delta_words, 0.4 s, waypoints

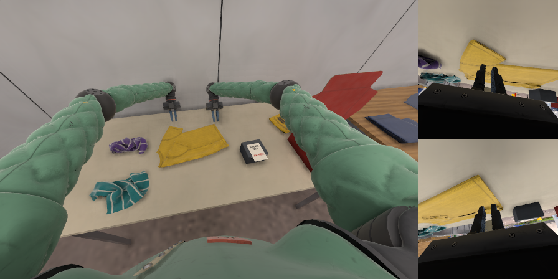R 46 648 732, 11 73 -67, 99 0 16, 14. L -242 647 734, 11 79 -60, 99 0 17, 14. Base. Head -9 49. Camera 715, 0 76 65, 100 0 0

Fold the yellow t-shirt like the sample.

R right 0 L right 0 B526500501
